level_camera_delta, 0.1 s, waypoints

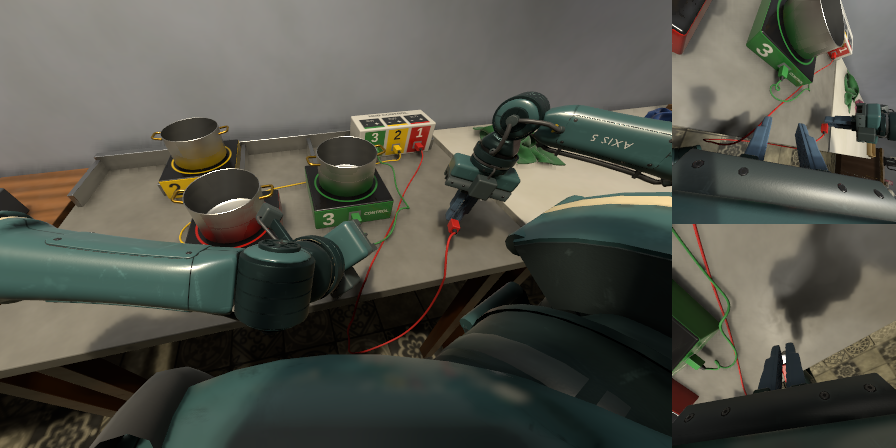R 249 366 382, -15 99 -1, 95 14 -27, 7. L 26 320 256, 37 63 68, 75 -64 17, 34. Base. Head -31 46. Camera 444, 0 72 70, 100 0 0

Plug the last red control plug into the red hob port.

R461492466500491523493 L494509479503509515500 B500500500 E501500
